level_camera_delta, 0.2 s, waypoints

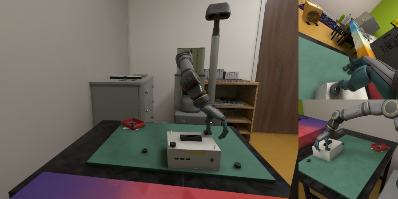R 244 250 555, 0 100 0, 72 0 -70, 28, tips 16 21 105, 20 61 106, 5 61 105. Base. Camera 1010, 0 21 98, 100 0 0

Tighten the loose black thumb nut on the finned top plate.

R481501514500500500502t496497500i500500500m500499500 B500500500
